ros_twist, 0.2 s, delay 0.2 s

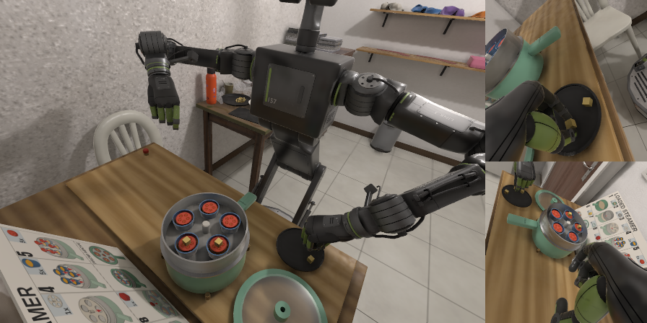R 414 -189 1067, 0 0 -100, 50 87 0, 27, tips 16 18 107, 16 76 108, 6 43 74, -10 40 66, -21 39 59. L 356 278 861, 1 0 -100, -26 97 0, 2, tips 15 -35 124, 16 -60 125, 6 -44 70, -10 -41 62, -22 -39 56. Base. Camera 772 302 1378, -67 -45 -59, -60 80 8

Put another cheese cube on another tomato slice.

right_twist: {linear: {x: -0.002, y: 0.001, z: 0.001}, angular: {x: 0.00, y: 0.00, z: 0.00}}
right_gripper: {position: 0.027}
right_thumb: {thumb_x: 0.000, thumb_y: 0.000, thumb_z: 0.000}
right_index: {index_x: 0.000, index_y: 0.000, index_z: 0.000}
right_middle: {middle_x: 0.000, middle_y: 0.000, middle_z: 0.000}
right_ring: {ring_x: 0.000, ring_y: 0.000, ring_z: 0.000}
right_little: {little_x: 0.000, little_y: 0.000, little_z: 0.000}
left_twist: {linear: {x: 0.085, y: -0.114, z: 0.169}, angular: {x: 0.00, y: -0.01, z: -0.14}}
left_gripper: {position: 0.000}
left_thumb: {thumb_x: 0.000, thumb_y: 0.000, thumb_z: 0.000}
left_index: {index_x: 0.000, index_y: 0.000, index_z: 0.000}
left_middle: {middle_x: 0.000, middle_y: 0.000, middle_z: 0.000}
left_ring: {ring_x: 0.000, ring_y: 0.000, ring_z: 0.000}
left_little: {little_x: 0.000, little_y: 0.000, little_z: 0.000}
cmd_vel: {linear: {x: 0.000, y: 0.000}, angular: {z: 0.00}}
